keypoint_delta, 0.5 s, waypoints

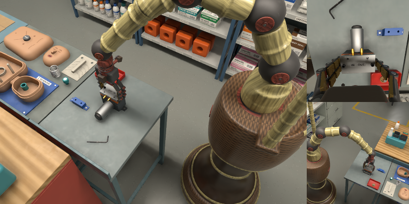R -203 932 723, -1 100 0, -84 -1 54, 103. Base. Camera 1017, 0 81 58, 100 1 0

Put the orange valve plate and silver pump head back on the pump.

R501505500491499505507499494 B500500500
